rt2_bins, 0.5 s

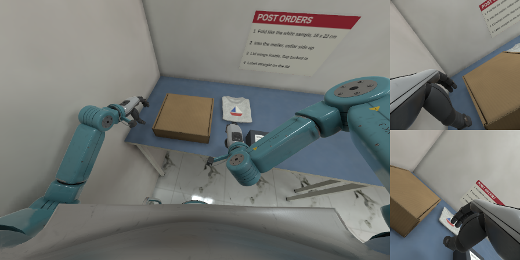R 402 -135 146, 41 -5 -91, 90 -16 41, 34, tips 15 23 124, 21 71 125, 4 71 125. L 514 239 163, 27 -21 -94, -96 4 -29, 71, tips 15 -4 125, 21 -89 125, 5 -90 126. Base. Camera 117 1 620, 56 1 -83, 1 -100 0

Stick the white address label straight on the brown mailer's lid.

0 107 73 125 120 86 127 164 128 128 128 128 128 128 128 128 128 128 128 128 128 128 128 67 128 128 128 128 128 128 128 128 128 128 128 128
